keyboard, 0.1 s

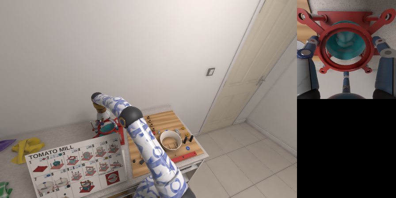R -318 597 506, -2 100 0, -97 -2 22, 138, tips 0 -80 147, 66 37 147, -65 37 147. Base. Camera 1621, 0 57 82, 100 0 0

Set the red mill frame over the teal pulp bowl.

> f2 x15
